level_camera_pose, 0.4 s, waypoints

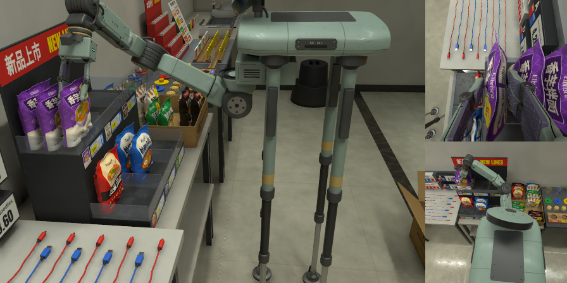R -381 369 1023, -11 87 -49, -99 -6 12, 39. Base. Camera 1568, -1 46 89, 100 3 0
R405592506489587451401494512039 B500500500

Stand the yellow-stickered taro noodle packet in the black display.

R404595506490587451401494511054
